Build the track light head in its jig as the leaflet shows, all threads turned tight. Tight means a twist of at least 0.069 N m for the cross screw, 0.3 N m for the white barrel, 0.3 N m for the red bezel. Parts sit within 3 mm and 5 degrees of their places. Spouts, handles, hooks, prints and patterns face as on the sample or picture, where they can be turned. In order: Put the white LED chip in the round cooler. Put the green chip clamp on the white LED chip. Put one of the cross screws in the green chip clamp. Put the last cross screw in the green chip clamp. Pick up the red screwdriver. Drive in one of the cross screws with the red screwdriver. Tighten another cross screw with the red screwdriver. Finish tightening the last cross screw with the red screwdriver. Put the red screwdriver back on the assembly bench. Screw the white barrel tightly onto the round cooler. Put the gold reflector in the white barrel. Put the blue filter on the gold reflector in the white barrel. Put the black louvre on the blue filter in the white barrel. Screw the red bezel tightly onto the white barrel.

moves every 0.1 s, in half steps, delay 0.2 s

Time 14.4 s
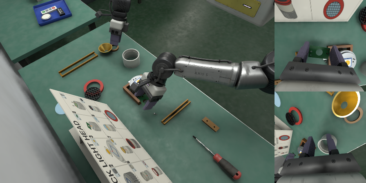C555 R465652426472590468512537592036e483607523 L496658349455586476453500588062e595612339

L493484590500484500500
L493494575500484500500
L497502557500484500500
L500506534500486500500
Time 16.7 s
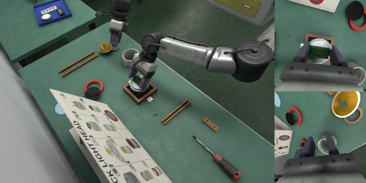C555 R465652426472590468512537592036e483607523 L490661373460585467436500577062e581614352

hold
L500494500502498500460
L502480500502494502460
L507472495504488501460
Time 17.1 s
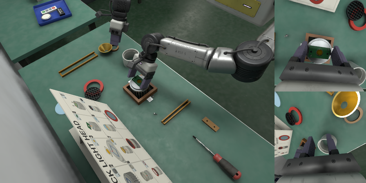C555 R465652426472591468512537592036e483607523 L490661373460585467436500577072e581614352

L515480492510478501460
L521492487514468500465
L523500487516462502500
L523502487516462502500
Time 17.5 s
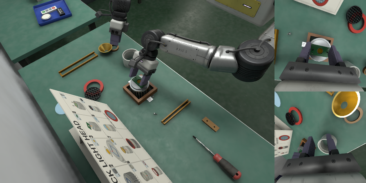C555 R465652426472590468512537592036e483607523 L492657372462586467429496571048e582613351

L525502489514462502500
L525502489514464502500
L523502489516464502500e509506491
L523502487516464500500e511506491
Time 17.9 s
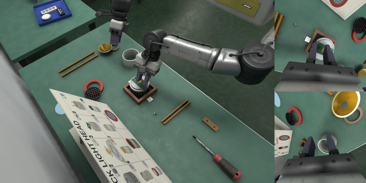C555 R465652426472590468512537592036e483607523 L497657370470590468413488548022e584615349

L521500489516464502500e509504491
L519504492514464502500e511512493
L519506492514462502500e507514495
L519508492516462500500
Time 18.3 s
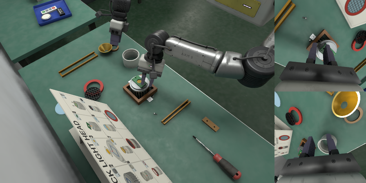C555 R465652426472590468512537592036e483607523 L501657367477593471404483523022e587616347

L517508492516462502500
L517510494516464502500
L516514496516464502500
R500500500 L514516496516464500500
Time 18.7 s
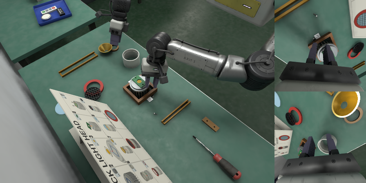C555 R465652426472591468512537592036e483607523 L505659366482595476402481494022e589619346

L510518497514462500500
L510518499514462502500
L508520501516464502500
L508522499516464502500
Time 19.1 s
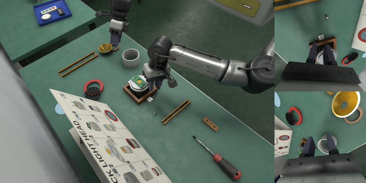C555 R465652426472591468512537592036e483607523 L508662365487598483407482467022e591624345

L508520499514464502500
L506516499512470502500
L504510501
L500504500502496500500
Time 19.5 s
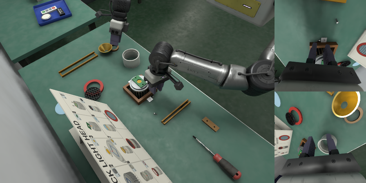C555 R465652426472591468512537592036e483607523 L510666365489599490420485442022e593629345

L500500500
hold
L500504500
L500518498498500500500
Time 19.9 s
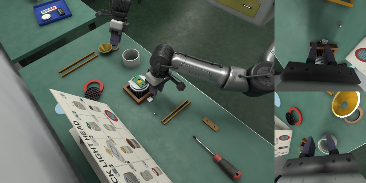C555 R465652426472591468512537592036e483607523 L510667365489599493424487436022e593630345

L500532496496500500500
L500540496
L500540496498500500500
L500536498
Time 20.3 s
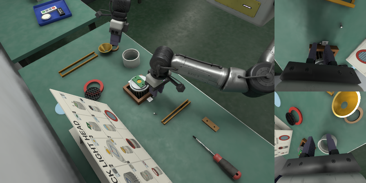C555 R465652426472591468512537592036e483607523 L510671364489599491424486436022e594631346

L500528500
L500520500
L500514500
L500508500
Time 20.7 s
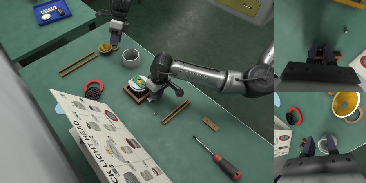C555 R465652426472591468512537592036e483607523 L510678364489599490424485436022e594635347

hold
hold
L500500500500500500497
hold
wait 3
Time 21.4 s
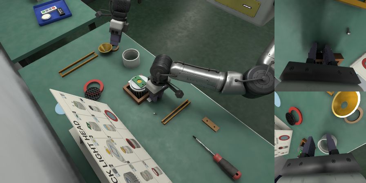C555 R465652426472591468512537592036e483607523 L510680364489599490424485436022e594636347

L500500500500500500497
hold
L500500500500500500497
hold
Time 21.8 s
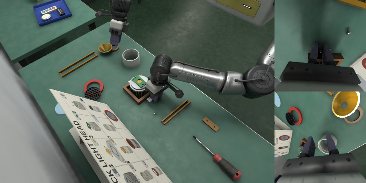C555 R465652426472591468512537592036e483607523 L510680364489599491424485436016e594636347

L500502500500500500497
hold
L500502500500500500497
hold
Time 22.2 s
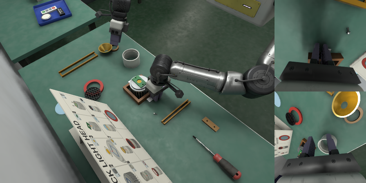C555 R465652426472590468512537592036e483607523 L510680364488599491424485436010e594636347

hold
hold
hold
L509502491502508498500
L516500484503516494500
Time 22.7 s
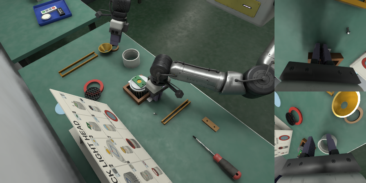C555 R465652426472590468512537592036e483607523 L510679364488599491424485436008e594636347

L521500477503524492500e512486482
L519500477505530489500
L517500478505532489500
L516500480505534489500
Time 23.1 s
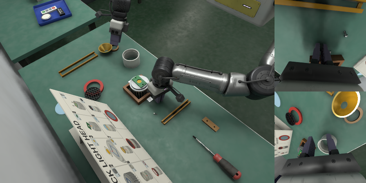C555 R465652426472591468512537592036e483607523 L513679361491599494416490447008e596634345

L518500480505532489500
L516500482505530491500
L509500489503518496500
hold
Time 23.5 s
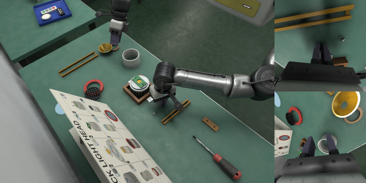C555 R465652426472591468512537592036e483607523 L517679357498600499406498467008e598632343

L500500500
hold
L500500500500500500516
hold
hold
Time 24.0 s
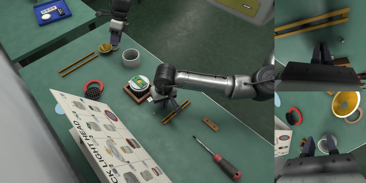C555 R465652426472591468512537592036e483607523 L517680356499600500404500472008e598632343

hold
hold
hold
hold
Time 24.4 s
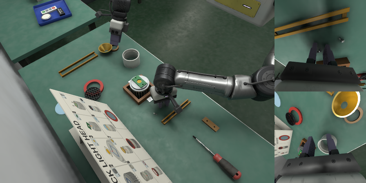C555 R465652426472591468512537592036e483607523 L517680356500600500404500472024e598632343

hold
L498502498500514498493
L498502496500526498500
L495502495500532500500
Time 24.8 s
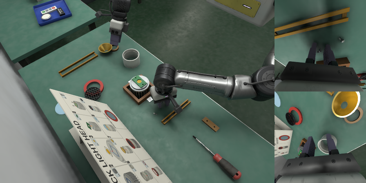C555 R465652426472591468512537592036e483607523 L517680356500600500404500472024e598632343

L495502493500534502500
L497502492500534500500
L497502494500534500500
L495502495500532500500
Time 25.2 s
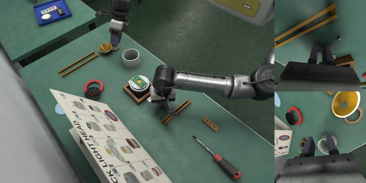C555 R465652426472591468512537592036e483607523 L516680355500600500400500496017e597631343

L496502497500530500500
L498502498500518500500
hold
hold
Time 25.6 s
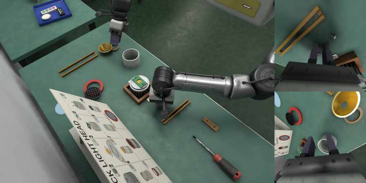C555 R465652426472591468512537592036e483607523 L516680354500600500402500518017e597630343

hold
L500500498500500500496
hold
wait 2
L500500502500500500497
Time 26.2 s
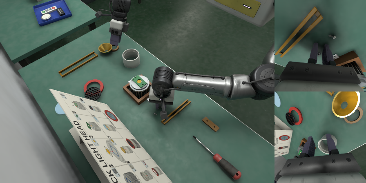C555 R465652426472591468512537592036e483607523 L516681354500600500402500519013e597630343

hold
L500500500500500500497
hold
L500498500
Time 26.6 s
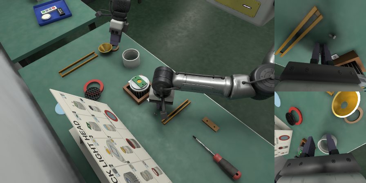C555 R465652426472591468512537592036e483607523 L516681354500600500402500519008e597630343

L500488500499502504500
L498478500495508509500
L496474500490514517500
L494476503487520526500
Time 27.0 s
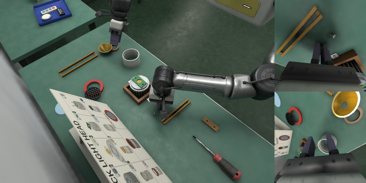C555 R465652426472591468512537592036e483607523 L515679354498600499402498520008e597630343

L494474503483522528500
L493472505481522529500
L491468509481522529500e524486481
L492468513481522527500
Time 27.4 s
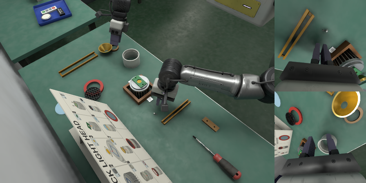C555 R465652426472591468512537592036e483607523 L515675354483598492406486532008e602629339

L492464515479522527500
L490466519477522525500
L489466524475520525500
L489466526475520525500
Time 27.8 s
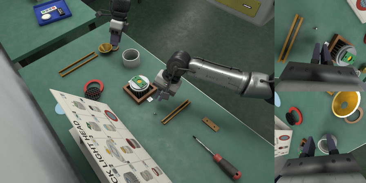C555 R465652426472590468512537592036e483607523 L513667357460590481418474551008e606626335

L489468526475518525500
L489470528475518525500
L490472530473518524500
L490474531471516524500
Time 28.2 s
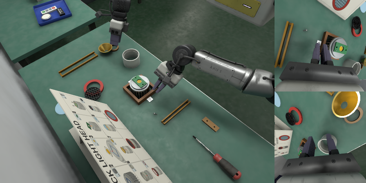C555 R465652426472591468512537592036e483607523 L510660362442577472431472567008e608625334

L490476531471516524500
L490480530470514522500
L491484525468512522500
L491488523468512522500
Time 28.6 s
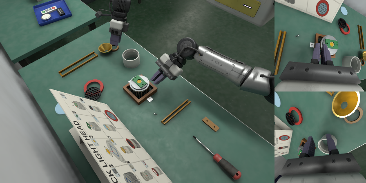C555 R465652426472591468512536592036e483607523 L508655368427559466444477580008e607625335

L492490519468510522500
L494492517466510522500
L496494515466508522500
L497496510468506520500
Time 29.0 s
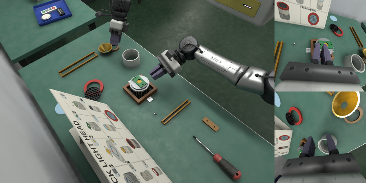C555 R465652426472591468512536592036e483607523 L506652372418542461453487587008e606627336

L499498506479504513500
hold
hold
hold
